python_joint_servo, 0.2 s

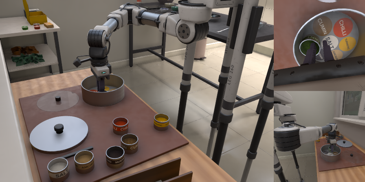R joints 72 92 -93 126 -90 86 -126, 623 -62 54, 0 0 -100, 0 -100 0, 20. Torso joints 631. Base. Camera 857 804 534, -37 -80 -48, -91 41 1
arm.servo_j([1.261, 1.605, -1.629, 2.206, -1.578, 1.504, -2.197])
arm.gripper.move(0.020)
torso.move(0.631)
base.move(0.000, 0.000, 0.000)

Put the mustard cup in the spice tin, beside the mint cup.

arm.servo_j([1.261, 1.612, -1.618, 2.206, -1.566, 1.510, -2.197])
